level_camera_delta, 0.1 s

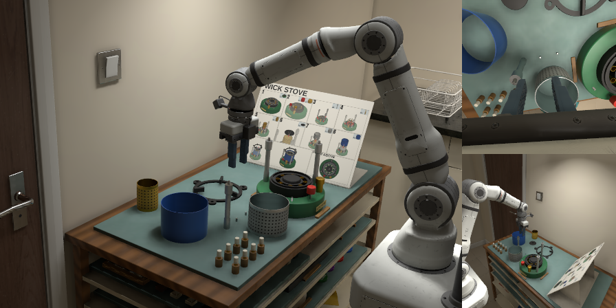R 48 614 1519, 0 100 1, 66 -1 75, 36. Base. Camera 815, 2 36 93, 100 -5 0

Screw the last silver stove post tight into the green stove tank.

R484514470499465500500
